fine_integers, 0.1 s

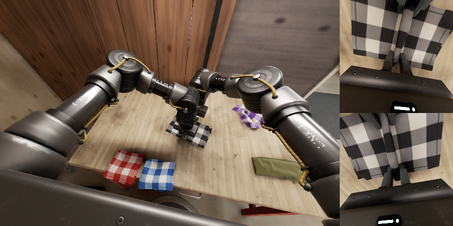R 586 -35 837, -15 5 -99, 31 95 0, 18. L 485 -3 839, 15 -5 -99, -31 -95 0, 19. Base. Camera 126 14 1448, 63 12 -77, 18 -98 0
58559,-3532,83747,-4640,-29505,-353,1765,48514,-266,83857,30679,-4870,2477,1879,0,0,0

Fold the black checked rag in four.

58479,-3642,83774,-4639,-29504,-356,1269,48454,-374,83838,30677,-4873,2478,1179,18,0,3
